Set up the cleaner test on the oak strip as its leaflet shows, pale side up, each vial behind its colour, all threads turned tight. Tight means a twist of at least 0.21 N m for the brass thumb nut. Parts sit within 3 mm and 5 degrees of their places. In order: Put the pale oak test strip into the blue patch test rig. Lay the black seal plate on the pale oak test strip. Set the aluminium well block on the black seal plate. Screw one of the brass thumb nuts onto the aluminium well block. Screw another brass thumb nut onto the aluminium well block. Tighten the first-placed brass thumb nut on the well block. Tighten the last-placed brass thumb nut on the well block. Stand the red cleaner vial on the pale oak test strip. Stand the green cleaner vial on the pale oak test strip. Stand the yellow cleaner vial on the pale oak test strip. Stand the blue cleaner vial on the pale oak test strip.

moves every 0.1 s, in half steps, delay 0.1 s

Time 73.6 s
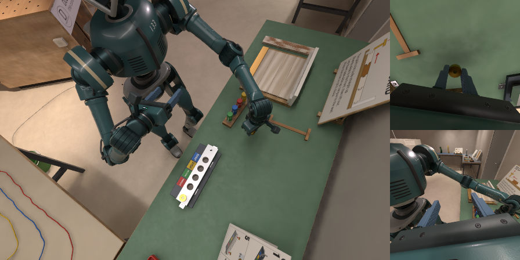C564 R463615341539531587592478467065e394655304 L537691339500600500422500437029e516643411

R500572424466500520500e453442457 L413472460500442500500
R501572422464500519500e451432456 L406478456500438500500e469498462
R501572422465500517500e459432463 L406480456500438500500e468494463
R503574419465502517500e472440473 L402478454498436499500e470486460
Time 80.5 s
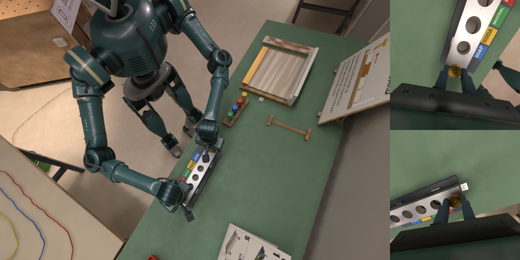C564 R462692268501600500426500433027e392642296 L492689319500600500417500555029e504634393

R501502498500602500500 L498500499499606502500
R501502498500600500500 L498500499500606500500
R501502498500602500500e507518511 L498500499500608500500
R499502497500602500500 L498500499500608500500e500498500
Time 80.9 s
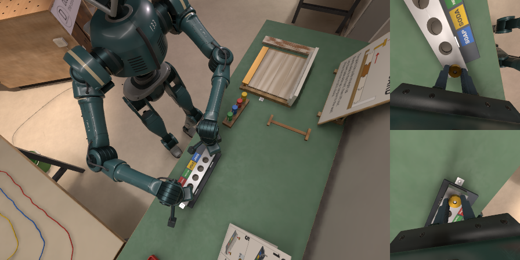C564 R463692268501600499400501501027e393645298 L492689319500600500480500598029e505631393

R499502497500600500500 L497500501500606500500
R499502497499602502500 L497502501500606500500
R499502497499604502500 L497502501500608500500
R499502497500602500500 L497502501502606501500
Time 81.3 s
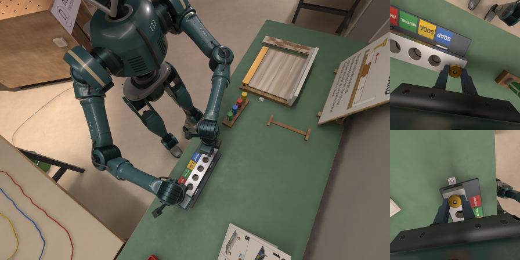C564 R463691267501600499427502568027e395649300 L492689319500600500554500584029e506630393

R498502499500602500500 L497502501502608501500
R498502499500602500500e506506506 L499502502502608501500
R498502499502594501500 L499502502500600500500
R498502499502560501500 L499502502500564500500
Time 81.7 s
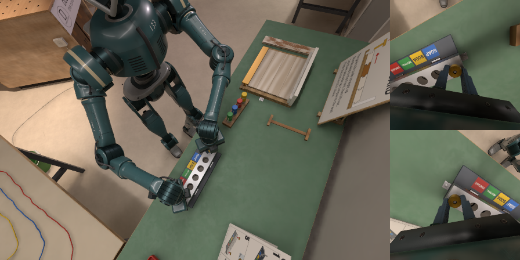C564 R463691267501600498491502600027e396650302 L492689319499600500597501523029e506628392

R498502499500524500500
hold
hold
R498502499500492500511 L499502502502494501510
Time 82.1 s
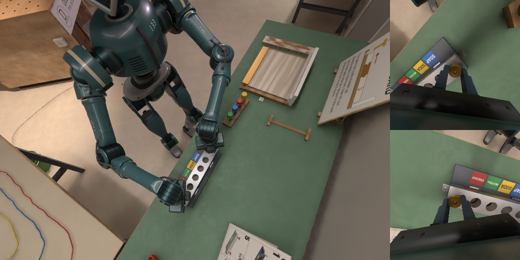C564 R463691267501600498501502600027e397651302 L492689319499600500599501513029e506628392

R498502499500480500500 L499502502502482501500
R498502499500448500500 L499502502502446501500
R502498501500414500500 L500498500500410500500e499512502
R502496501500396500500 L502498501501394498500
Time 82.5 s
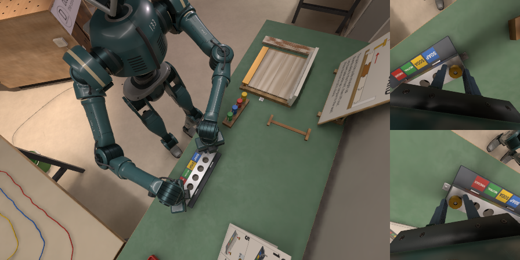C564 R462692267501600498465502594038e395649301 L492690319499600500588501548039e506629392

R500496500500394500500 L500500500500392500500
R500498500500396500500 L500500500500392500500
R500498500500396500500 L500500500500390500500
R500498500500394500500 L500500500500390500500
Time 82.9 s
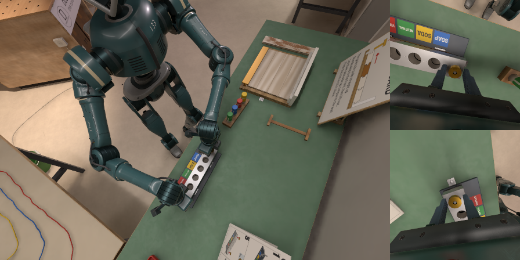C564 R462691267501600499410501543038e393645298 L492689319499600500528500596039e505631393

R500500500500392500500 L500500500500390500500
R500500500500392500500 L500500500500390500500
R502500501503392499500 L501500498500390500500e495514502
R500498500500396500500 L500500500500392500500
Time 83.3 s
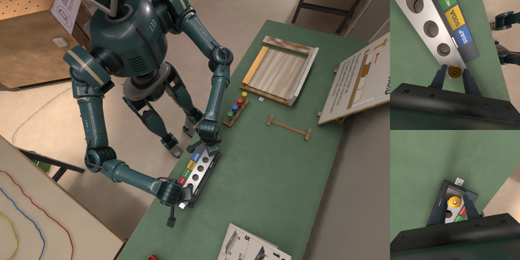C564 R463691267501600499406500467038e393642296 L492689319499600500450500587039e505633393

R498500499500394500500 L500500500500390500500
R500500500500394500500 L500500500500390500500
R500500500500394500500 L500500500500390500500
R500500500501392498500 L500500500500390500500
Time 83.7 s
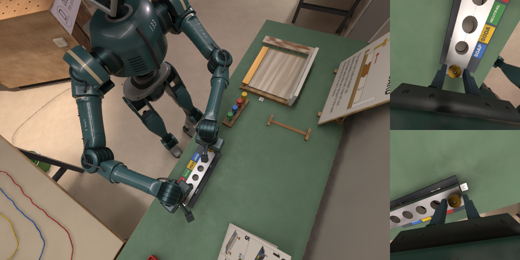C564 R462691267500600499456499410038e392639295 L492689319499600500403499524039e504635393

R501498498501394498500 L500500500501392498500
R500500500500396500500 L500500500500392500500
R500500500500394500500 L500500500500390500500e490518501
R500500500500394500500 L500500500500390500500
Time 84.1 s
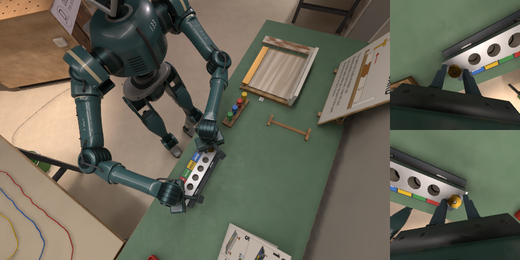C564 R462691267500600500531500405038e392636294 L492689319500600500415500448039e503638394

R500500500500394500500 L498500499500392500500
R500500500500394500500 L500500500500392500500
R500500500500394500500 L500500500500390500500
R500500500500394500500 L500500500500390500500
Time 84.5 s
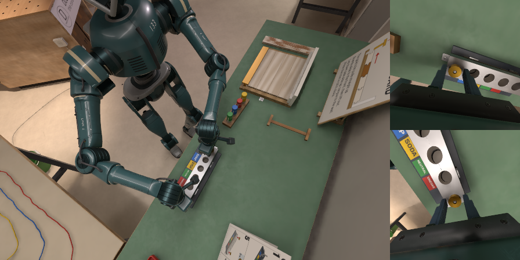C564 R462691267500600499589500454038e391634293 L492689319500600500478500402039e501640393

R500500500500394500500 L500500500500392500500
R501498498500394500500 L500500500500390500500
R500500500500392500500 L500500500500390500500e483518497
R500500500500394500500 L500500500502390501500
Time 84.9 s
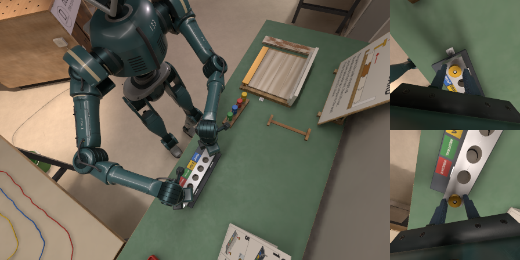C564 R462691267500600499595501530038e391632292 L492689319500600500555500416039e498643393

R500500500500402500500 L500500500500398500500
R500500500500436500500 L500500500500434500500
R500500500500476500500 L500500500500476500500
R500500500500496500500
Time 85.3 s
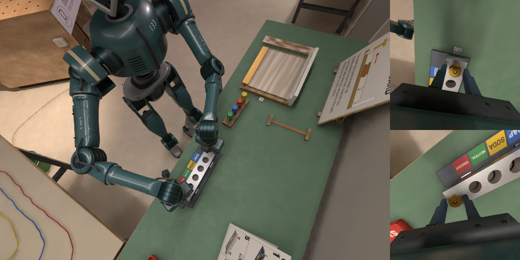C564 R462691267500600499571501570038e391631292 L492689319499600500588501452039e496645393

hold
R500500500500502500482 L498500499500502500482
R500500500500508500500 L498500499500508500500
R500500500500518500500 L500498500500520500500
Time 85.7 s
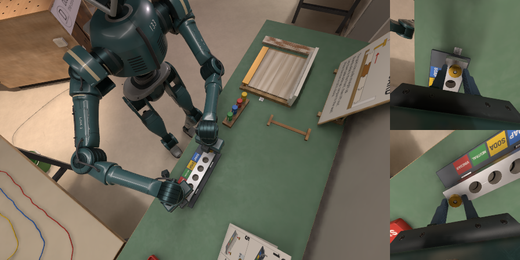C564 R462691267500600499573501569028e391631292 L492690319500600501587501450029e496645393

R500500500500552500500e502512504 L499500502500554500500
R500500500500586500500 L500500500500588500500
R500500500500602500500 L500500500500604500500
R500500500500606500504 L500500500500608500500
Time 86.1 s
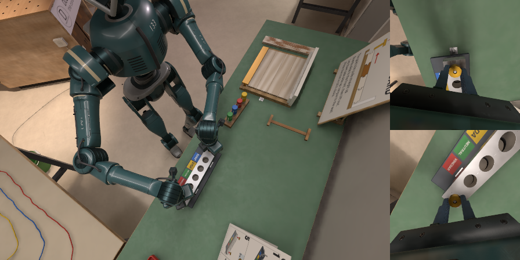C564 R462691267500600499597500522027e391633293 L492689319500600500548501412027e499643393

R500500500500606500500 L500500500500608500500
R500500500500606500500 L500500500500610500500
R500500500500606500500 L500500500500610500500e507492499
R500500500500606500500 L500500500500608500500
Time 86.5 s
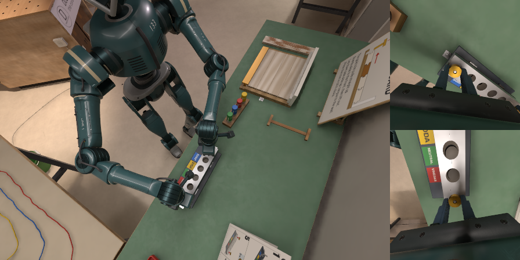C564 R462691267500600499585500448027e391635293 L492689319500600500471500404027e501640393

R502500501500606500500 L500500500500608500500
R502500501500606500500 L500500500500608500500
R502500501500606500500 L500500500500610500500
R503500499500606500500 L498500499500610500500
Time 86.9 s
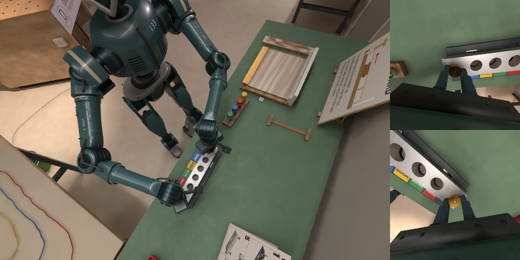C564 R462691267500600499525499403027e392637294 L492689319500600500412500453027e503637393

R503500499500606500500 L498500499500608500500
R503502499500606500500 L498500499500608500500
R501502498500604500500e502518508 L498500499500608500500e503494499
R501502498500604500500 L498500499500608500500
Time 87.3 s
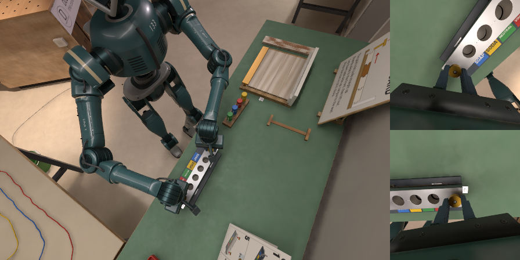C564 R462691268500600500450500413027e392640295 L492689319500600500405500530027e504635393

R501502498500606500500 L498500499500610500500
R501502498500606500500 L498500499500608500500
R501502498500606500500 L498500499500608500500
R501502498500606500500 L498500499500608500500
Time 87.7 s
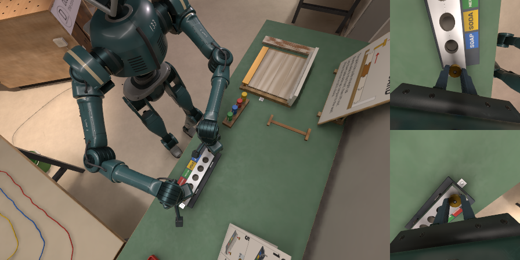C564 R462691268501600500404501472027e392642296 L492689319499600500454500589027e505632393

R501502498500608500500 L498502499500610500500
R499502497500608500500 L497502501500610500500
R499502497499608502500e507520511 L497502501500610500500e500498500
R499502497499608502500 L497502501500612500500
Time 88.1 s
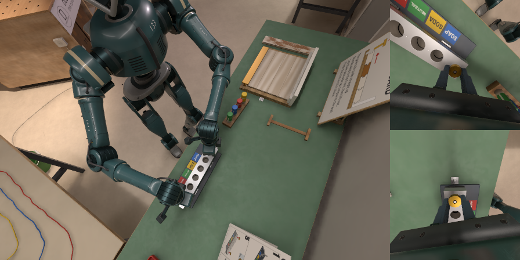C564 R463691268501600499412501548027e393645298 L492690319499600500531500595027e505630393

R499502497499606502500 L497502501500610500500
R499502497499606502500 L497502501500610500500
R498502499499608502500 L499502502500610500500
R498502499500598500500 L499502502500602500500
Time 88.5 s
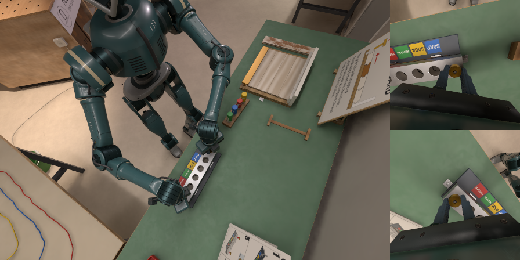C564 R463691267501600498471502596027e395649300 L492690319499600500590501544027e506629392

R498502499500562500500 L499502502500564500500
L499502502500526500500
hold
hold
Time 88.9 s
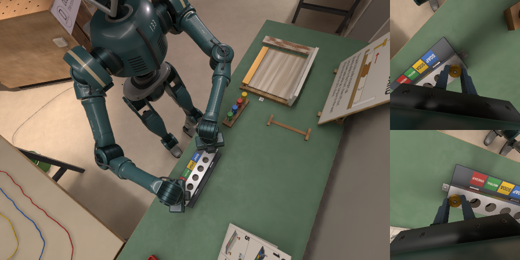C564 R463691267501600498498502600027e396650301 L492690319499600500599501516027e506628392

R498502499499492502511 L499500502500490500511
R498502499499478502500 L499500502500476500500
R500500500500442500500 L499500502500440500500
R500498500501406498500 L502502501500406500500
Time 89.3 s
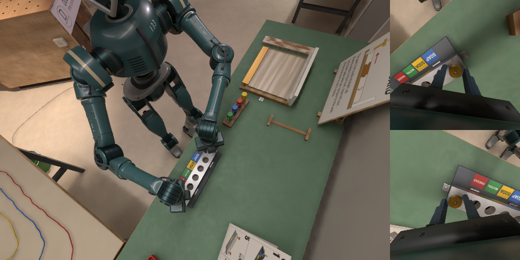C564 R462692267500600498478502598038e395649300 L491689319499600500593500536038e506628392

R500498500501390498500 L500502500500390500500e496514502
R502500501500386500500 L500500500500386500500
R502500501500384500500e497488494 L500498500500384500500
R500500500500384500500 L500500500500384500500
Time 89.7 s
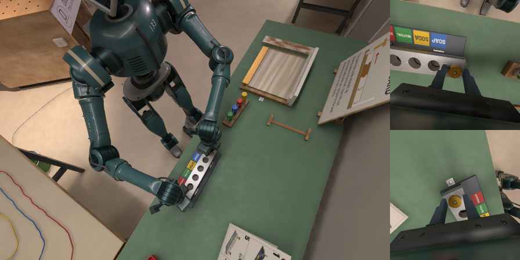C564 R463692267501600499414501551038e394645298 L492690319499600500537500593038e505631393

R500500500500386500500 L501500498500386500500
R501498498500386500500 L501500498500386500500
R500500500500388500500 L500500500500386500500
R500500500500384500500 L500500500500384500500
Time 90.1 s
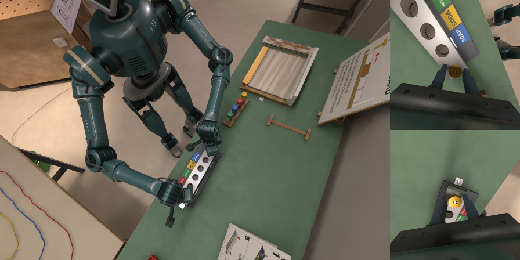C564 R463691267500600499404500471038e393642296 L492690319499600500457500590038e505632393

R500500500501384498500 L500500500500386500500
R501500498501386498500 L500500500500386500500e495516502
R500500500500386500500 L500500500500384500500
R500500500500386500500 L500500500500386500500
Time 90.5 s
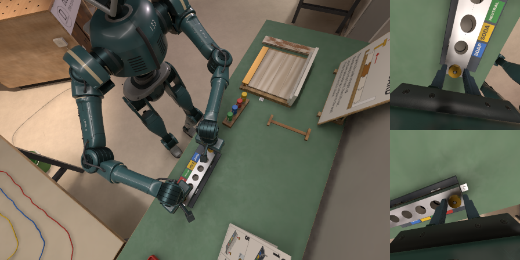C564 R463692267500600500458500409038e392639295 L492690319499600500404499528038e504635393

R500498500500386500500 L500500500500386500500
R500500500500384500500 L498500499500384500500
R500500500500386500500 L500500500501386498500
R500500500500384500500 L500500500501384498500
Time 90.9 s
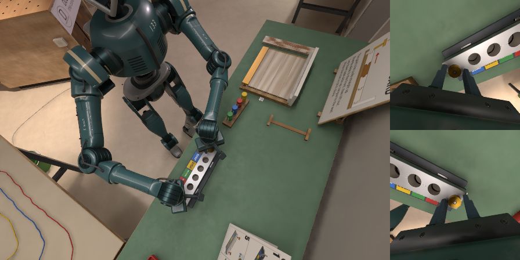C564 R462692267500600499539499408038e392636294 L492690319499600500415500448038e503637393

R500500500500386500500 L500500500500386500500e488518500
R500498500500386500500 L500500500500386500500
R500500500500386500500 L499502502500386500500
R500500500502386501500 L500500500500386500500
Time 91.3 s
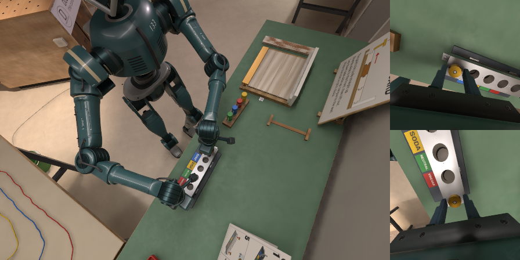C564 R462692267500600499594500467038e391634293 L492690319500600500481500402038e501640393

R500500500502386501500 L500500500500386500500
R500500500500386500500 L500500500500386500500
R500500500500384500500 L500500500500384500500
R500500500500394500500 L500500500500394500500
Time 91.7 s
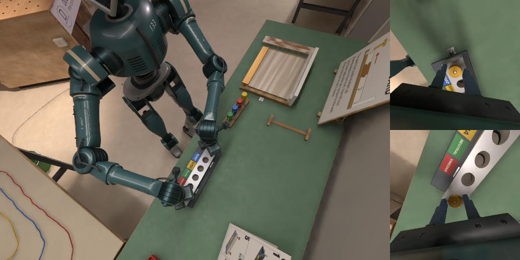C564 R462692267500600499588501548038e391632292 L492690319499600500560500420038e499643394

R501500498500432500500 L500500500500432500500
R500500500500474500500 L498500499500474500500
hold
R500500500
